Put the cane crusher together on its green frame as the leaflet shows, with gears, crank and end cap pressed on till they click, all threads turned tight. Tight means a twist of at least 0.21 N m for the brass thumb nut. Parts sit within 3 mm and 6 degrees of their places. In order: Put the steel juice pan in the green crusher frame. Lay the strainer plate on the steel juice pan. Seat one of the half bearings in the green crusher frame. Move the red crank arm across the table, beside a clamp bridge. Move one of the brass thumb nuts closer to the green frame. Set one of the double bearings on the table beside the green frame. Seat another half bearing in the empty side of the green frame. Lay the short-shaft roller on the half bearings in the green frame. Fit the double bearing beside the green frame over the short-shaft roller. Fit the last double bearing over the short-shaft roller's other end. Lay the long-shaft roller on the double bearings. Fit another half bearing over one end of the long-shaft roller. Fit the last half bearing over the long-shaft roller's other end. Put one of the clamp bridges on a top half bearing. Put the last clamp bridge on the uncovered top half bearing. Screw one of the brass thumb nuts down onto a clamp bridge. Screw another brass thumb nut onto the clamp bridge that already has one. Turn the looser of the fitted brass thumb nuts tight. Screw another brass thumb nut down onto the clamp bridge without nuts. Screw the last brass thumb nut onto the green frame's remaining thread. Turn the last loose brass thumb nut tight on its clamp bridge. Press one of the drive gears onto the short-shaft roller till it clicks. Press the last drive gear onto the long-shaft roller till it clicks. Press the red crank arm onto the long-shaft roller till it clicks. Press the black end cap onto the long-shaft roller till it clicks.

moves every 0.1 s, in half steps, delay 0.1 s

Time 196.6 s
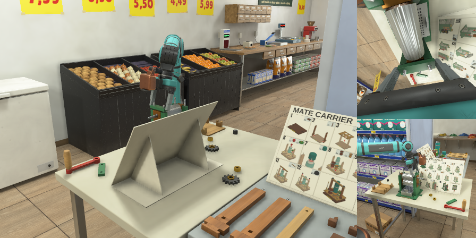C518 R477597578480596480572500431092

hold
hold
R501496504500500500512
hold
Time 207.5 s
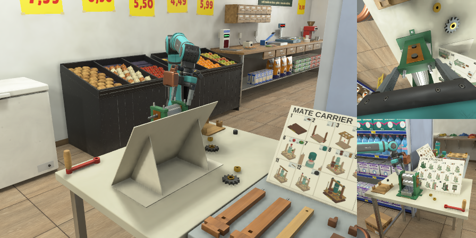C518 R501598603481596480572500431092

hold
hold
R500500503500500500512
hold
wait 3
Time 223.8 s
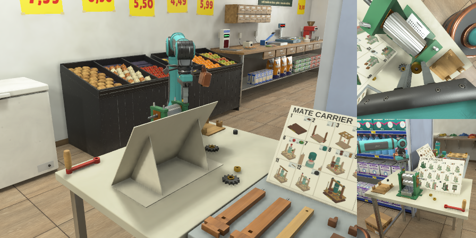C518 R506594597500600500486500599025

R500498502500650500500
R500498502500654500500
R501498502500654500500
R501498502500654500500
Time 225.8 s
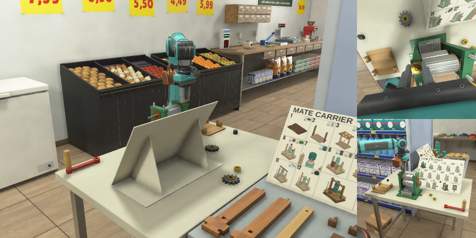C518 R506595597500600500427500432025

R499498502500556500500
R499498502500530500511
hold
hold
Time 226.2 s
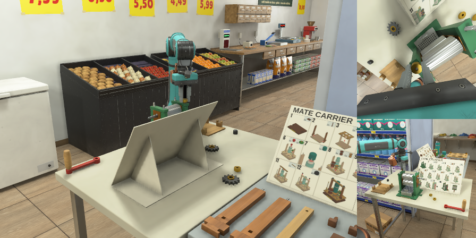C518 R506595597500600500406500467026

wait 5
R503498505
hold
hold
hold
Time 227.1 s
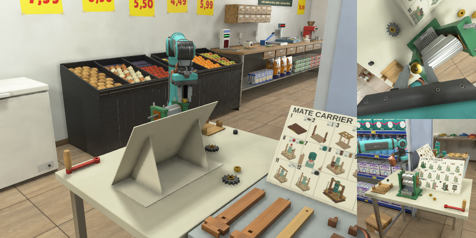C518 R506595597500600500405500469036

hold
R499496502500454500500
R499496502499408502500
R499496502499370502500
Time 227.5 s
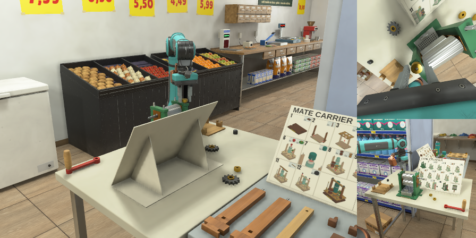C518 R506595597500600500408500460036

R501498503499354502500
R502498504500348500500
R501498504500346500500
R501498502500346500500
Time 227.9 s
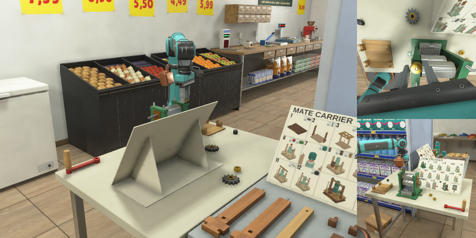C518 R506595597500600500462500407036

R501498502500346500500
R500498502500346500500
R502496502500346500500
R501496503500346500500
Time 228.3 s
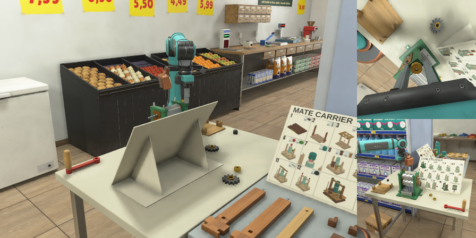C518 R506595597500600500543500410036

R501496503500346500500
R500498503500346500500
R500498503498346501500
R500498504498346501500
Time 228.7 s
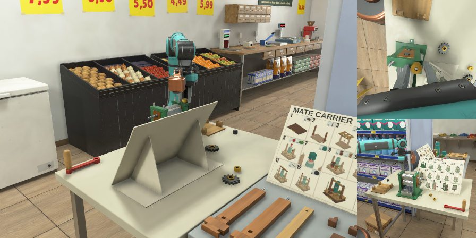C518 R506595597500600501596501471036

R501496504500346500500
R500496504500348500500
R500498502500348500500
R499498502501346498500
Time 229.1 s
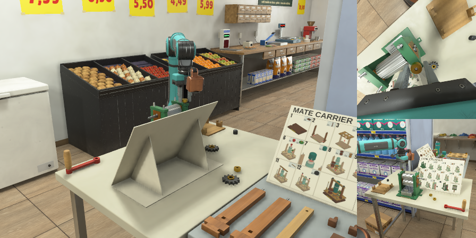C518 R506595597499600500586501550036

R500498503501346498500
R501498501501346501500
R501498502500352500500
R501496502500376500500
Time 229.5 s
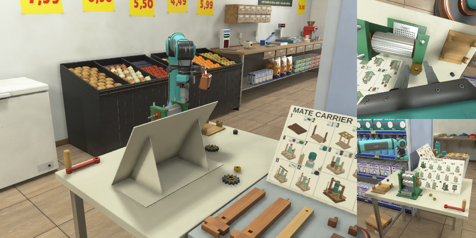C518 R506595597500600500522500598036

R500496504500408500500
R500496502500444500500
R502498502500470500500
hold
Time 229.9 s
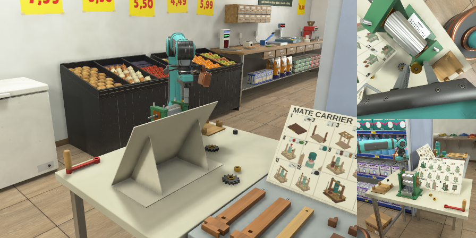C518 R506595597500600499472501596036

hold
hold
R501498503500500500464
hold
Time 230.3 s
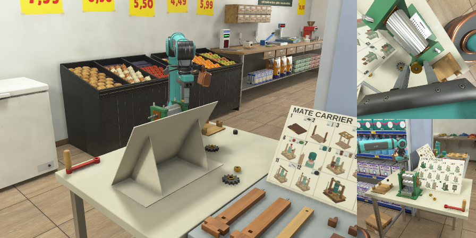C518 R506595597500600500469500595036

hold
hold
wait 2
R501498503500546500500
R501498503500592500500
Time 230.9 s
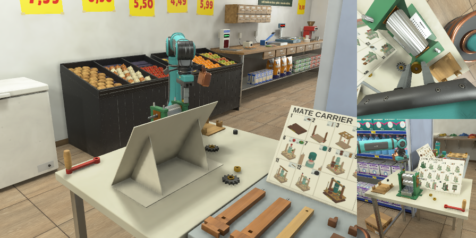C518 R506595597500600500469500595025

R499498502500632500500
R499498504500646500500
R500498504500652500500
R501498504500654500500
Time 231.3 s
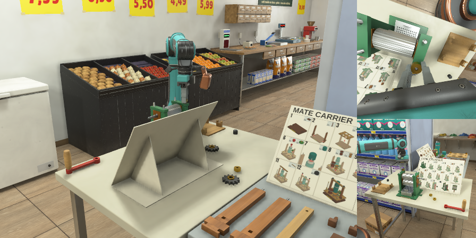C518 R506595597500600500534500594025

R500498504500654500500
R501498504500654500500
R500498503500654500500
R501498503500654500500
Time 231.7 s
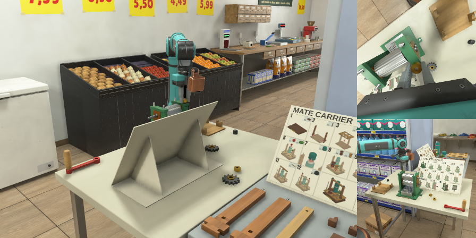C518 R506595597500600500592500539025

R501498504498654499500
R502498504498654500500
R500498504498654500500
R501498504500654500500
